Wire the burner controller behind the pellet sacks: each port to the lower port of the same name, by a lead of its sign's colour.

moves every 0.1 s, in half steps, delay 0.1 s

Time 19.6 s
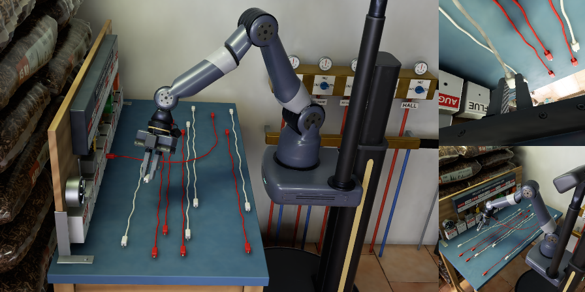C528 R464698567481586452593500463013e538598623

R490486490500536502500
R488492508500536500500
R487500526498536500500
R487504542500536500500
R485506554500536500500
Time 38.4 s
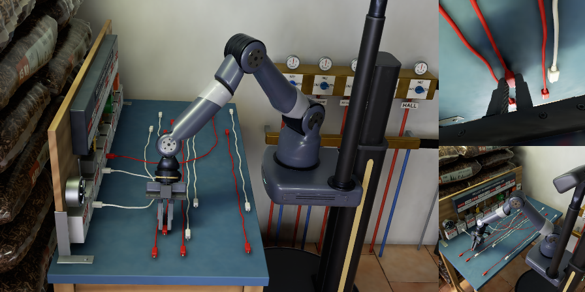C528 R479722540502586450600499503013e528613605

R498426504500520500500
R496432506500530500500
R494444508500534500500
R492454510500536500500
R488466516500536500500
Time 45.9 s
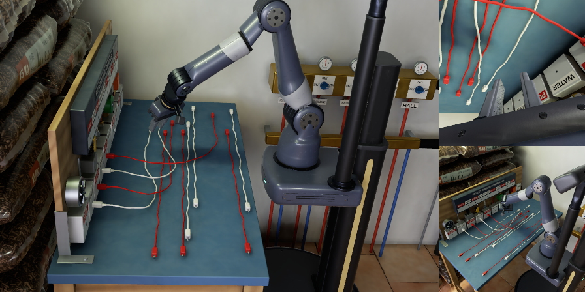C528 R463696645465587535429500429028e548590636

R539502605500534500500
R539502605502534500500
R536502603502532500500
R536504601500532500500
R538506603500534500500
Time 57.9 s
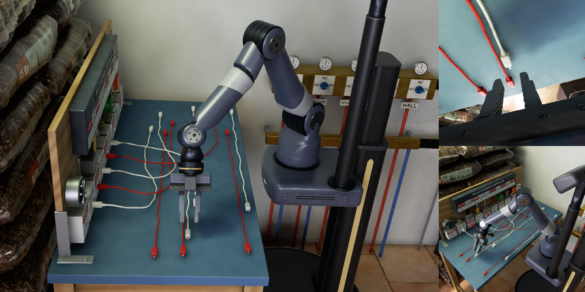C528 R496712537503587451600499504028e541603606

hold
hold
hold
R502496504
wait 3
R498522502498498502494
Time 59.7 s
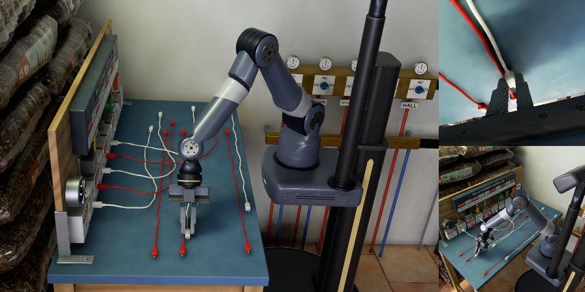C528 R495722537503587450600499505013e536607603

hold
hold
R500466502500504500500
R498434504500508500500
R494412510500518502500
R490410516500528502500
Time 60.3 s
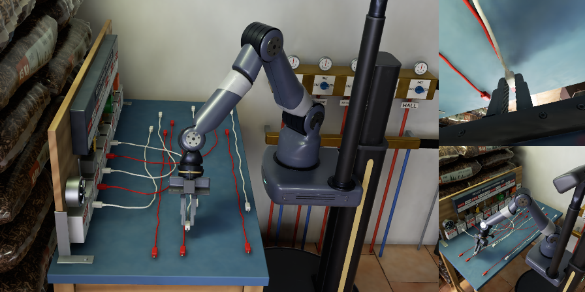C528 R494713538500587450600499500013e539604605

R485418526500534500500
R477434535498536500500
R469440545498536500500
R467446555500536500500
R463450563500536500500
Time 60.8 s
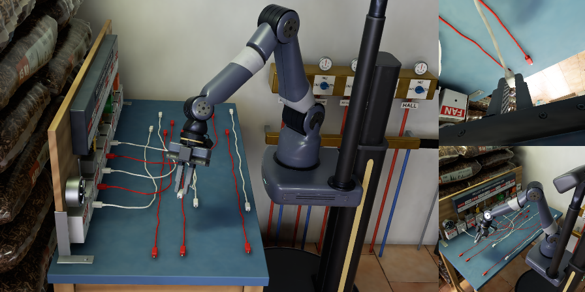C528 R488694547484586452595500468013e551593616

R462450567500536500500
R460452569500536500500
R458454571500538500500
R458456571502536500500
R458456571502536500500
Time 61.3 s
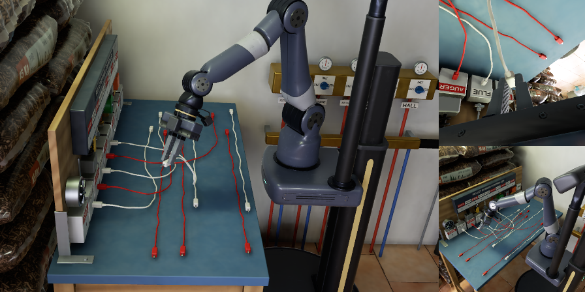C528 R477681565469586460578499437013e558588626

R458458571500536500500
R458456573500538500500
R458458573500538500500
R458460571500536500500
R454464571500536500500
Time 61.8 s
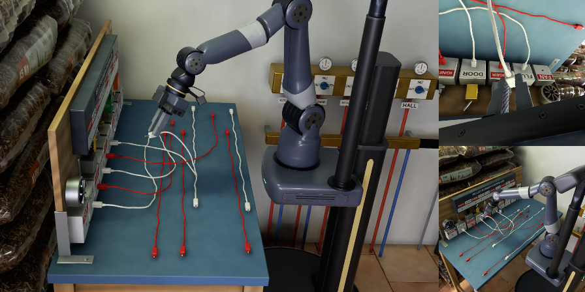C528 R465669584457587474552499414013e561586632

R448466569500538502500
R444474565500538502500
R435478562500536500500
R425486556500534500500
R419496550502534500500
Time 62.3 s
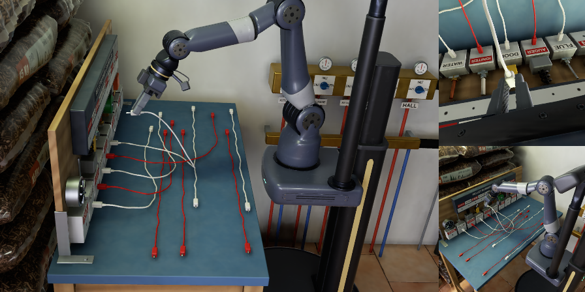C528 R448662602451587490519499402013e557587633

R429506534502524500500
R442510519500512502500
R468508509
hold
R502498500500500500500
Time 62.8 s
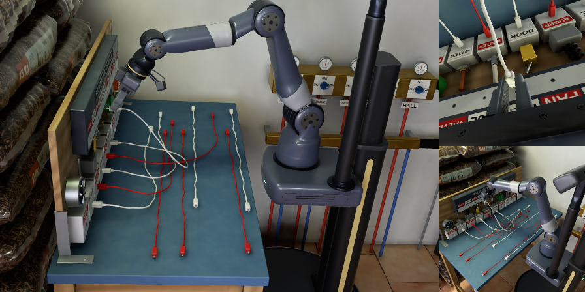C528 R433664608450586497504500400013e543593632

hold
hold
hold
hold
R504498502
hold
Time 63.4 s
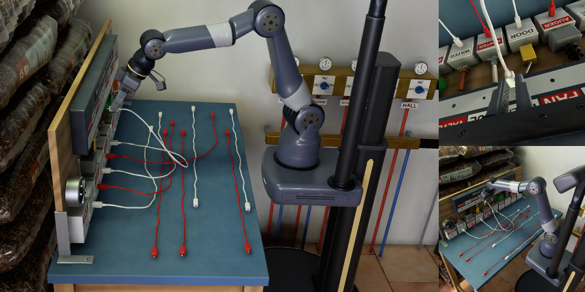C528 R433664608450587498504500400013e543593631

hold
hold
R494498500
R488498500
R486500500
R484498500
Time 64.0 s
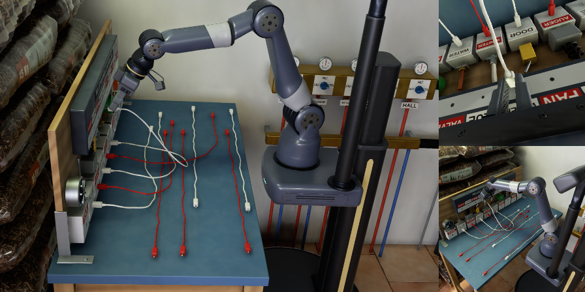C528 R432663608450587498504500400013e542594631

R482496500
R480494500
R480494500500500504500
R478494501498500506500
R476496501498500508500
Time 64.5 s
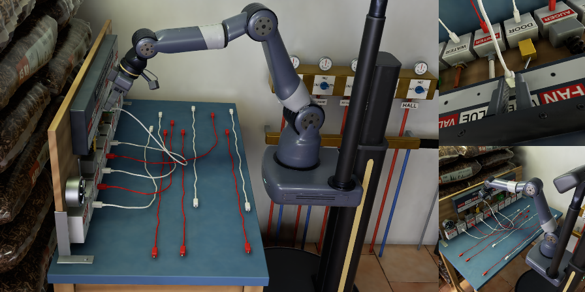C528 R428664607451587498504500400013e537597630

R476496501500500510500
R476496501
R478496501
R486496500498500506500
R496496502498500504500
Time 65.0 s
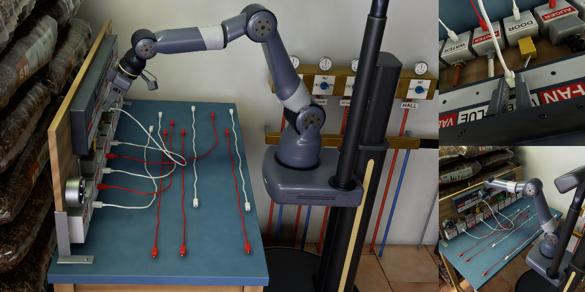C528 R427664607451587498504500400013e536597630

R500498502498500502500
R504498502
R504498502
hold
hold
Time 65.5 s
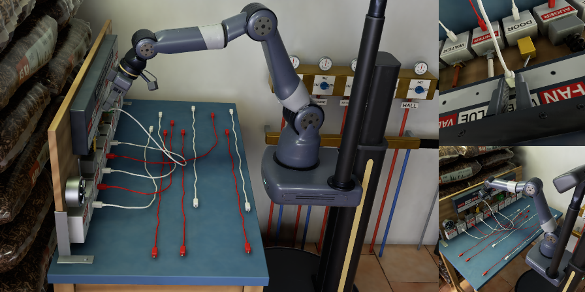C528 R427664607450587497504499400013e538596631

R504498502502500500515
hold
hold
hold
R502496502
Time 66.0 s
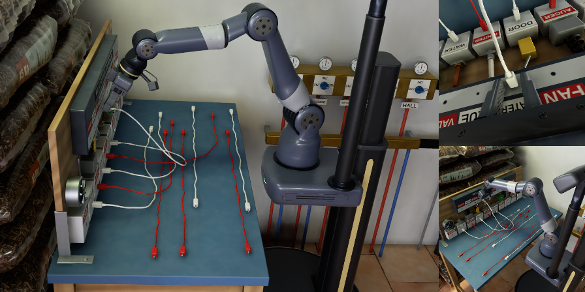C528 R428664607450587498504500400028e538596630

R514476510498502500500
R531450521498506502500
R539442551500516504500
R536450579500526506500
R530468597500532506500
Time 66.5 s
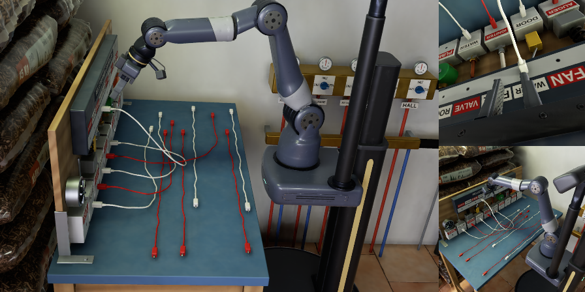C528 R434654615448586502495500400028e545592633

R527490607502534504500
R523514605502536502500
R521532608502536502500
R520544602500534502500
R520550598500532500500
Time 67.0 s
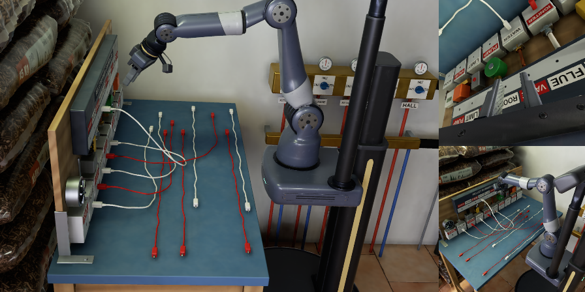C528 R440656644449584520463500407028e553588639

R518546584500528498500
R514538566500524498500
R511530552500518500500
R509524542500514500500
R511532554500518500500
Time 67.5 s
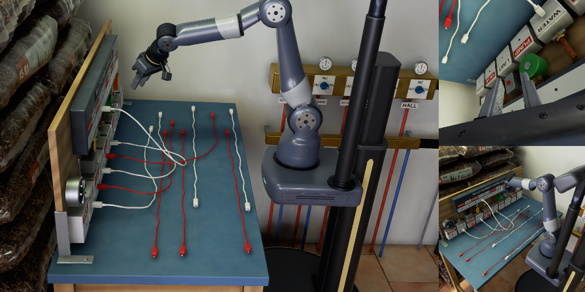C528 R444667663455584530443499418028e550589643

R516544574500526498500
R518550588500530498500
R520554592498532498500
R520556594498534498500
R520556594500534500500
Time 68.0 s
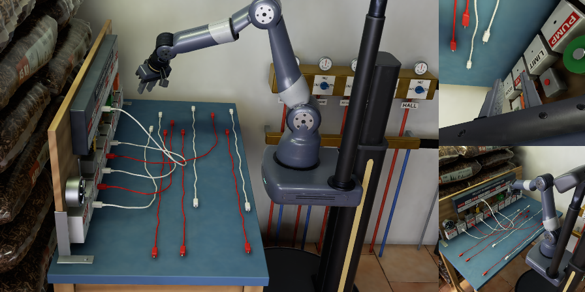C528 R448681685466585540424500436028e544592649

R518554590500532500500
R520554592498532498500
R520558594498534498500
R520556588498532500500
R520558588498532500500
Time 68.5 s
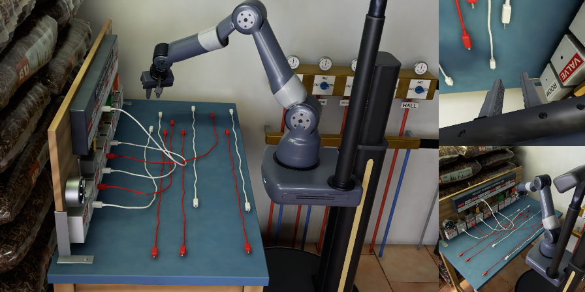C528 R453697710481586547407500463028e533600659

R518558586500532500500
R516556572500526500500
R513550554500520500500
R509530530500512500500
R504510510
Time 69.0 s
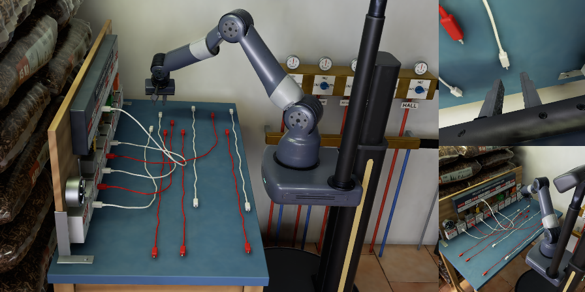C528 R457712729494587549401500487028e524611671

hold
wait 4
R500498498
hold
R502498498
hold
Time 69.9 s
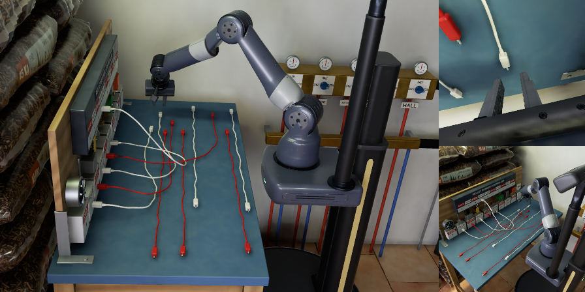C528 R457712730494587549401500487028e523612671

hold
R506520500500508500494
R512542498500514500500
R508548498500510500500
R504542500
R502526500
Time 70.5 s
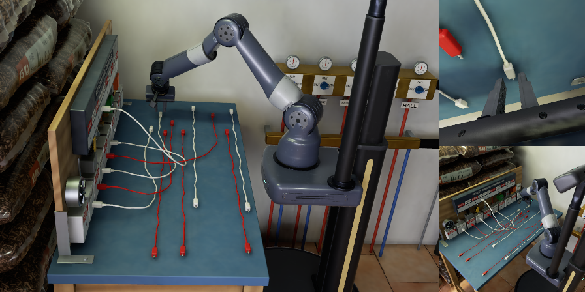C528 R458720729497587550400500494022e521616672

hold
hold
R502498500500500500478
hold
hold
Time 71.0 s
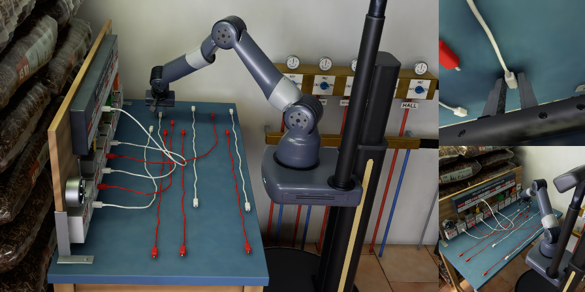C528 R458723729497587550400500494017e519617673

hold
hold
hold
R502466498
R504432494500498500500
R503412478500492500500
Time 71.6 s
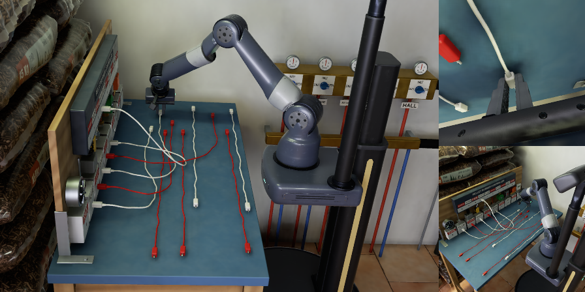C528 R458718729497587550400500494013e520616673

R505410462500484500500
R507416442500478500500
R508430424500476500500
R508440412500474500500
R508448406500474500500
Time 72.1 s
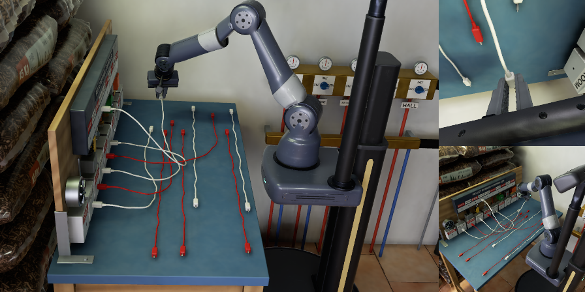C528 R459697714488587549403500476013e533601663

R508452404498472500500
R510454406498472500500
R510456406500474500500
R510456404500474500500
R510456404500474500500
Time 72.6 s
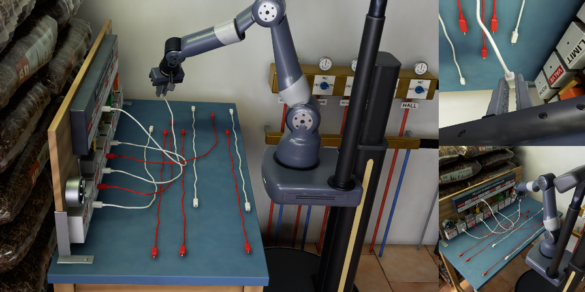C528 R462684688476586544413500452013e547591650

R510456404498474500500
R510456402498472500500
R510456404500472500500
R508456404500474500500
R508458402498472498500
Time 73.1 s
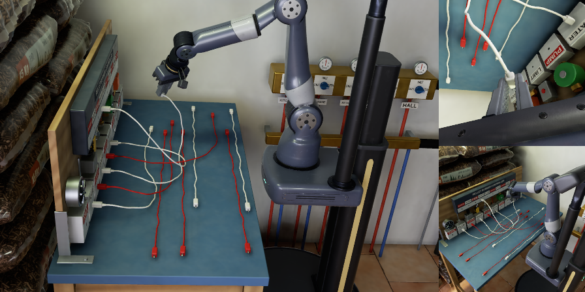C528 R464671661465586536428500431013e561586642

R506460404498472498500
R504460402500472500500
R502462400500472500500
R500464398498472500500
R496468398498470500500
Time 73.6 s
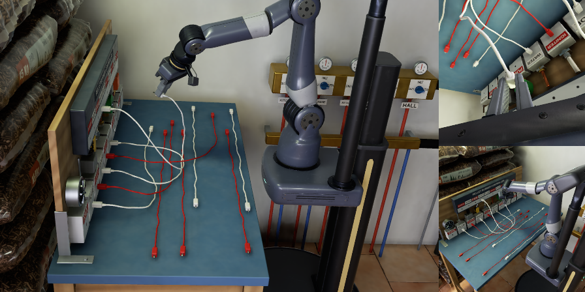C528 R465661633457587526449501414013e569584639

R490470396498470500500
R484476398500472500500
R476482397500470500500
R466492403498470500500
R454502405498470500500
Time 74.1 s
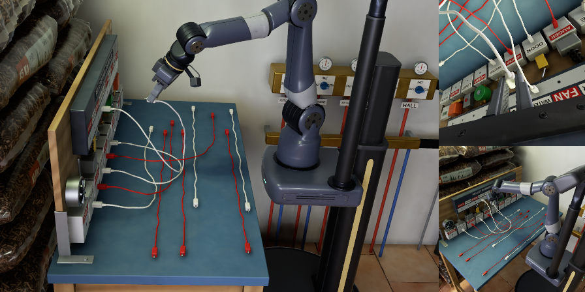C528 R461654604452587513475500403013e565585634

R444514415498474500500
R436524419500476502500
R428530428500478502500
R429528438498480500500
R435526456498484500500
